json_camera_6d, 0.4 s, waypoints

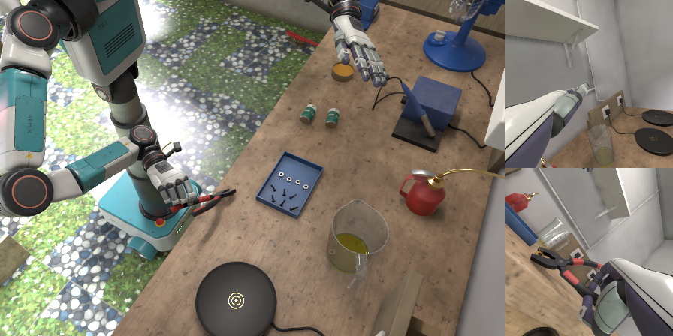R -160 102 997, 35 92 16, 51 -4 -86, 0, tips 19 37 103, 19 60 104, 7 32 69, -8 29 64, -17 31 56. L 173 -180 823, -29 92 28, -44 -39 81, 26, tips 55 -104 74, 26 -140 93, 4 -150 97, -18 -141 93, -40 -121 80. Camera 905, 1 -58 -82
{"right": {"position": [-0.160, 0.102, 0.997], "rotation": [0.787, -0.382, 0.484, 0.508, -0.043, -0.860], "gripper": 0.000, "thumb": [0.019, 0.037, 0.103], "index": [0.019, 0.060, 0.104], "middle": [0.007, 0.032, 0.069], "ring": [-0.008, 0.029, 0.064], "little": [-0.017, 0.031, 0.056]}, "left": {"position": [0.173, -0.180, 0.823], "rotation": [-0.852, -0.112, -0.511, -0.436, -0.387, 0.812], "gripper": 0.026, "thumb": [0.055, -0.104, 0.074], "index": [0.026, -0.140, 0.093], "middle": [0.004, -0.150, 0.097], "ring": [-0.018, -0.141, 0.093], "little": [-0.040, -0.121, 0.080]}}

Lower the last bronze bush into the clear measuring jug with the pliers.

{"right": {"position": [-0.160, 0.098, 0.994], "rotation": [0.764, -0.430, 0.480, 0.464, -0.150, -0.873], "gripper": 0.000, "thumb": [0.019, 0.052, 0.096], "index": [0.022, 0.043, 0.090], "middle": [0.007, 0.033, 0.069], "ring": [-0.008, 0.029, 0.063], "little": [-0.016, 0.031, 0.057]}, "left": {"position": [0.173, -0.181, 0.824], "rotation": [-0.852, -0.112, -0.511, -0.437, -0.386, 0.813], "gripper": 0.026, "thumb": [0.056, -0.103, 0.075], "index": [0.026, -0.140, 0.093], "middle": [0.004, -0.150, 0.096], "ring": [-0.018, -0.141, 0.093], "little": [-0.039, -0.120, 0.081]}}
